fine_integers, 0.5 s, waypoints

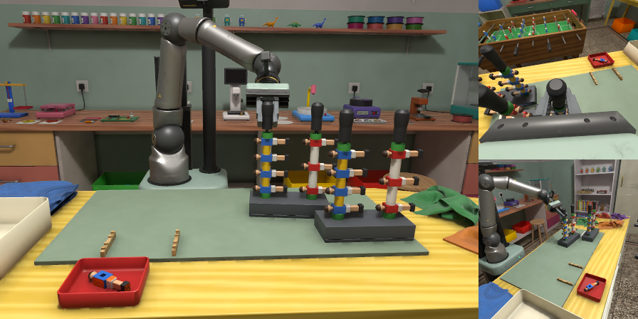R 486 306 247, 82 -9 -57, -11 -99 0, 26. Base. Camera 1364 186 393, -96 6 -27, 6 100 1
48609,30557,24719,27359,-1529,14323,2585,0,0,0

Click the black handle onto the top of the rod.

48602,30614,23812,27379,-1508,14242,27,0,6,0
